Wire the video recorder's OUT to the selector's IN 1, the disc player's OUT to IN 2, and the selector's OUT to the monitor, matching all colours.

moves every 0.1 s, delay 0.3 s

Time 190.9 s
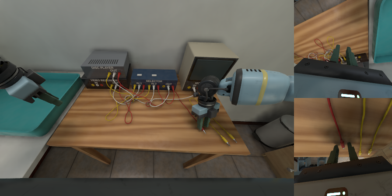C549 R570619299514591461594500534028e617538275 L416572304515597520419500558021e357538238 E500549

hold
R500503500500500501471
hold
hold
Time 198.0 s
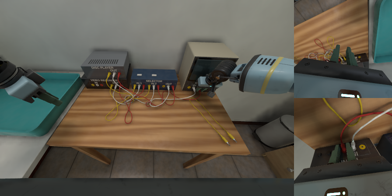C549 R585611360504591541400500508020e618535273 L416572304515597520419500558021e357538238 E500549

R503479482500511500508e509485490
R506475471500524500500e510480486
R510477462499536500500e509483487
R512484458499542500500e505486491
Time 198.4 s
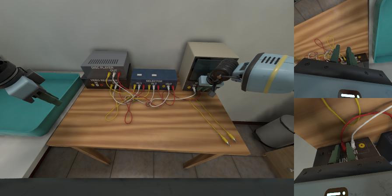C549 R586607356507591540401500516023e620532271 L416572304515597520419500558021e357538238 E500549

R513489459499545500500
R513493460499547499500
R513497459499547499500
R511498459499547500500
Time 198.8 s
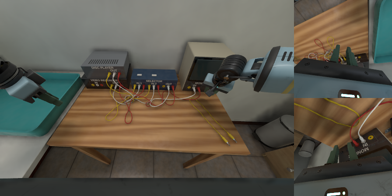C549 R589599341525591533421499561028e623527267 L416572304515597520419500558021e357538238 E500549

R511500458499547500500e502499497
R510501458499547500500e504500495
R509502459499547499500e507504493
R508504459499546500500e510504489
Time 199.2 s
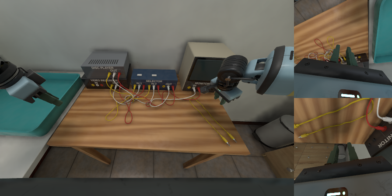C549 R595598322540591506487499599028e624525265 L416572304515597520419500558021e357538238 E500549

R507507459499546500500
R506508460499545500500
R505511463499542500500
R503513469499536500500
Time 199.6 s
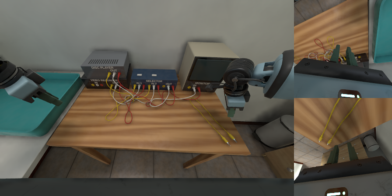C549 R598599306536592482545500589028e627526262 L416572304515597520419500558021e357538238 E500549

R502516478499526500500
R501517487500516500500
R501513493500508499500
R500506497
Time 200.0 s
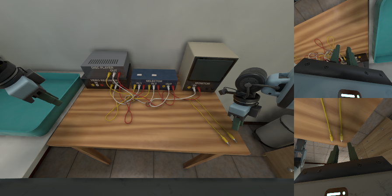C549 R600605291519591464588500547028e635532252 L416572304515597520419500558021e357538238 E500549

R500502500500500500500
hold
hold
hold
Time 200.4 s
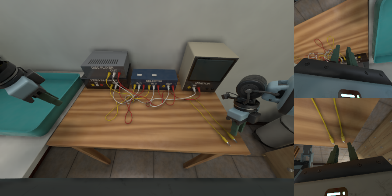C549 R600608289517591463591500541028e635534251 L416572304515597520419500558021e357538238 E500549

R501503500500502500500
R502507499500505500500
R503514498500506500500
R503519499500506500500
R501520500500504500500
R500517500
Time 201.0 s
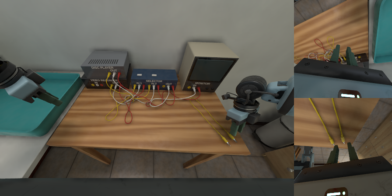C549 R601611289515591462593500537028e636535251 L416572304515597520419500558021e357538238 E500549

R500512500
R500508500
R500504500
hold
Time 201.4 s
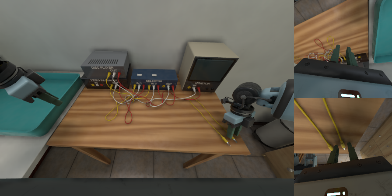C549 R601618288513591461595500532028e635538252 L416572304515597520419500558021e357538238 E500549

hold
R500502500500500501471
hold
hold
